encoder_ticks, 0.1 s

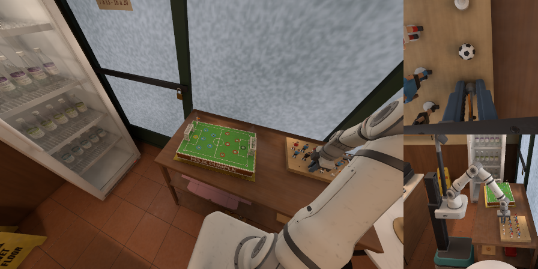R joints 24 36 103 0 41 65, 553 -218 39, 0 0 -100, -100 -3 0, 13. Torso joints 527. Base. Camera -2 181 679, 64 26 -72, 38 -92 0
2319,2461,3216,2047,2514,2784,13,527,0,0,2048

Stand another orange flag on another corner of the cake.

2319,2457,3215,2047,2519,2784,10,527,0,0,2048
